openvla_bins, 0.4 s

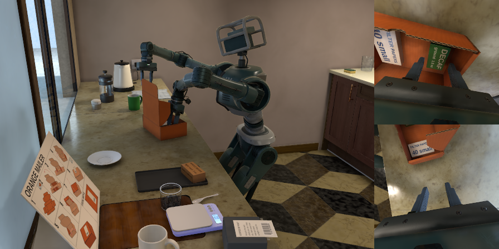R -237 -241 2008, -2 99 10, -88 3 -47, 40. L -82 -1 1845, -21 95 22, 49 30 -82, 58. Base. Camera 692, 0 -94 -34

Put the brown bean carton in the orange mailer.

128 128 128 128 128 128 93 155 96 99 132 91 111 165 128 128 128
